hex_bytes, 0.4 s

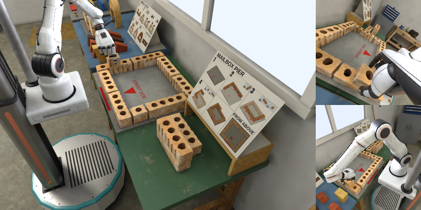R -317 827 1396, 10 99 3, 39 -1 -92, 52, tips 22 17 177, 21 117 178, 9 63 93, -15 60 82, -31 58 75. Base. Camera 961, -1 67 74, 100 1 0

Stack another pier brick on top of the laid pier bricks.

8078017F580080080084B7FD7CD8018068238008007F386A8037EA85E8087F2849800800800
